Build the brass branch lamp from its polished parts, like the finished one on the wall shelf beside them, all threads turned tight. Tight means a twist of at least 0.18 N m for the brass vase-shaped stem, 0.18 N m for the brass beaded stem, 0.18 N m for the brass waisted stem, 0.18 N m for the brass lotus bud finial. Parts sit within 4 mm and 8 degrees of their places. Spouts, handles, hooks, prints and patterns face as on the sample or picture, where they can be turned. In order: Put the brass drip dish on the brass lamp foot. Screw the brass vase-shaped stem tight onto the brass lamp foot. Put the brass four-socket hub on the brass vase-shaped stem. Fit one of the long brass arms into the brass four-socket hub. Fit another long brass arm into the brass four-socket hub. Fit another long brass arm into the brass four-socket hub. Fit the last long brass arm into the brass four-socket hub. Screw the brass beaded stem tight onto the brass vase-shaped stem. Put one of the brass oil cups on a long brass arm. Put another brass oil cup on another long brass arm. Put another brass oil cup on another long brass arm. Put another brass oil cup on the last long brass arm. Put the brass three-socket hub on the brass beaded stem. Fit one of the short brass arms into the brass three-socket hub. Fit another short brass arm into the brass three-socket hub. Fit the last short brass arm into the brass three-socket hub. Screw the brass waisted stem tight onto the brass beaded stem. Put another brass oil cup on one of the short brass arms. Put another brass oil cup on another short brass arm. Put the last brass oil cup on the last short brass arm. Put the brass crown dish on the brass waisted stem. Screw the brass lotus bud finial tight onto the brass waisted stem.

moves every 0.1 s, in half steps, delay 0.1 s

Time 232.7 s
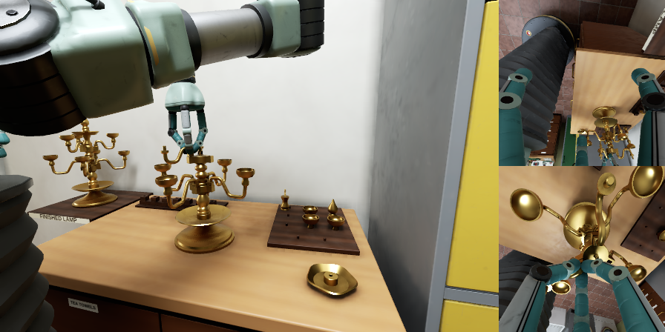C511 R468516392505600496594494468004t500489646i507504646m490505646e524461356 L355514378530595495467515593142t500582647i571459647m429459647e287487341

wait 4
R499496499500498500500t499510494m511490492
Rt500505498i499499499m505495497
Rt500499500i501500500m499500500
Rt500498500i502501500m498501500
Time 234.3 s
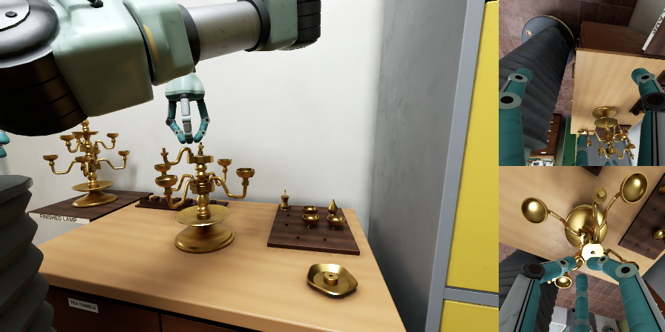C511 R468508395505600496594494466021t500481647i515509646m483509647e522457357 L355513378530595495467515593142t500582647i571459647m429459647e287487341

R476514645501536501500
R475550653501538501500
R479586645501536501500
R481616629503532500500
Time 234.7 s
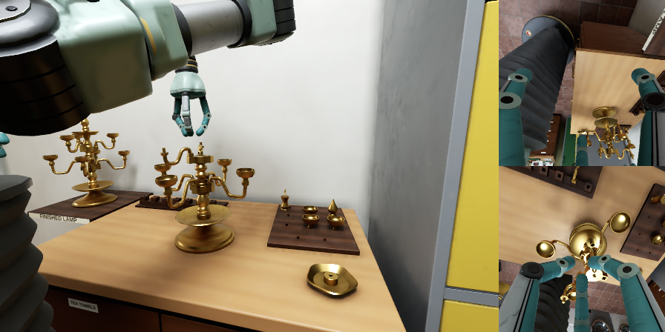C511 R465507415503600495587495451023t500480647i516509647m483510647e512454366 L355514378530595495467515593142t500582647i571459647m429459647e287487341

R483640614503528500500
R486654600503526500500
R485660590503524500500
R488658582503522500500
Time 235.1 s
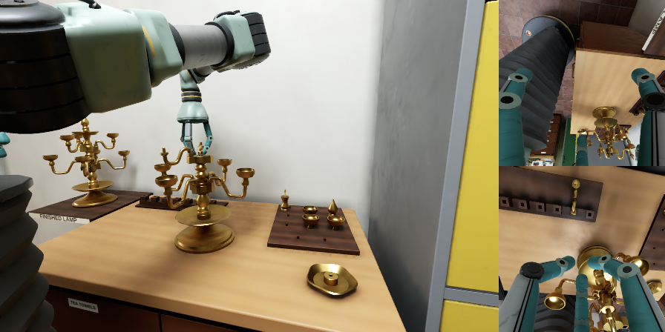C511 R462529436502600495577495436023t500480647i516509647m483510647e500466381 L355514378530595495467515593142t500582647i571459647m429459647e287487341

R489642567501518501500
R491618552501514501500
R494582532
R496548517
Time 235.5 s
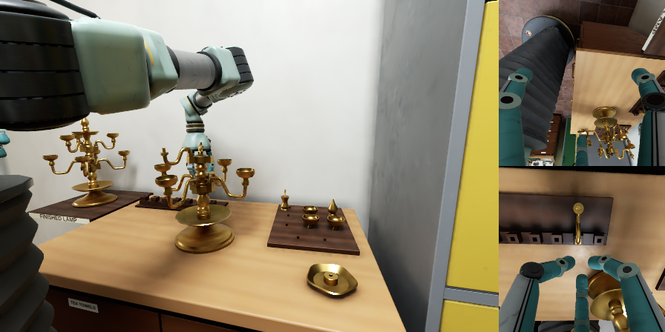C511 R460548446501600495571495430023t500480647i516509647m483510647e493475387 L355514378530595495467515593142t500582647i571459647m429459647e287487341

R498522504503502500500
hold
R497500497
hold
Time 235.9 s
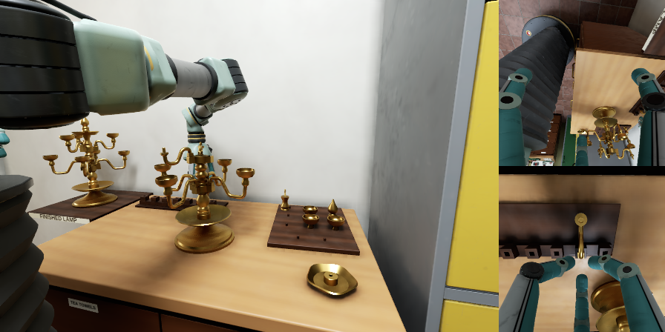C511 R460554448501600495570496429023t500480647i516509647m483510647e491479389 L355513378530595495467515593142t500582647i571459647m429459647e287487341

hold
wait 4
R499500496
R499508499
R499522499500502497500
